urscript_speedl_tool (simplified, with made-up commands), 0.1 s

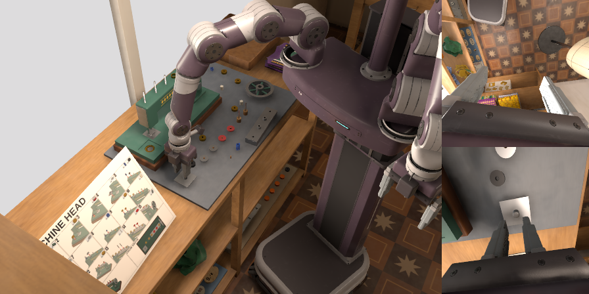R -139 1159 970, -1 100 0, 84 1 -54, 27. L 388 799 566, 0 100 0, 61 0 -79, 94. Base. Camera 1230, -1 73 68, 100 1 0

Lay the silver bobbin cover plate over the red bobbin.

right: speedl(in_tool([-0.002, 0.002, -0.001, 0.00, 0.00, 0.00]), a=5)
right: rq_move(181)
left: speedl(in_tool([0.000, 0.000, 0.000, 0.00, 0.00, 0.00]), a=5)
left: rq_move(0)
set_base([0.000, 0.000, 0.00])
